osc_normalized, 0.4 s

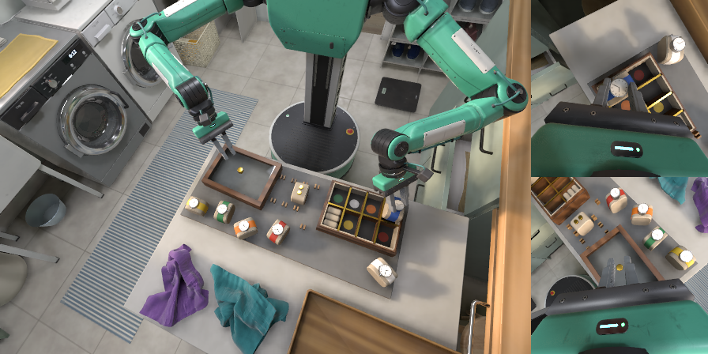R 628 -111 197, 32 51 -80, 85 -53 0, 18. L 582 423 121, 36 44 -82, 77 -64 -1, 34. Camera 945 240 884, -36 -27 -89, -39 91 -12

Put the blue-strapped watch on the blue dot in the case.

[0.000, 0.000, 0.000, 0.000, 0.000, 0.000, 0.68, 0.000, 0.002, -0.062, 0.000, 0.000, 0.000, 0.50]
